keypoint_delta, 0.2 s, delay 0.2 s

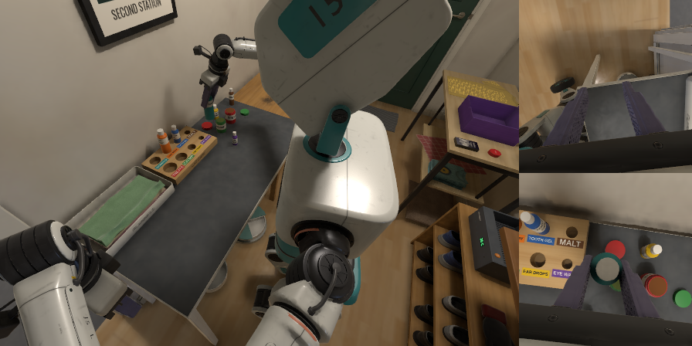R -193 557 876, -33 93 17, 45 -1 89, 40. L -257 549 116, 0 100 0, -89 0 45, 52. Base. Camera 728, 4 75 66, 100 -5 0

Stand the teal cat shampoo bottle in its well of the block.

R475504439505500508496501490 L500500500 B500500500
